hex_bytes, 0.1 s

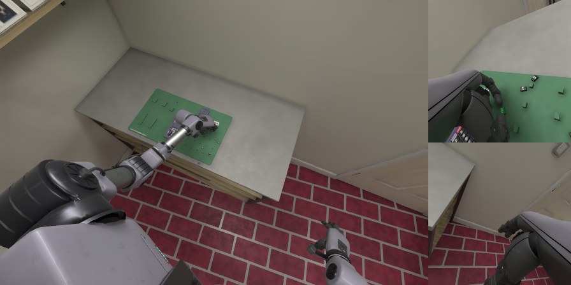R 416 758 -90, 0 100 0, 70 0 71, 96, tips 15 -12 123, 26 105 124, 5 106 125, -16 106 122, -40 102 103. L -32 876 427, 2 100 -4, -89 0 -46, 7, tips 16 -31 109, 22 -61 110, 5 -43 74, -11 -40 66, -27 -38 59. Base. Head 45 68. Camera 889, 0 92 38, 100 0 0

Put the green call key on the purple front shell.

8008008008008008000008008008008008008008008008008008008008008008007FF80180A800800800EEB800800800800800800800800800800800800800800800800800800800800
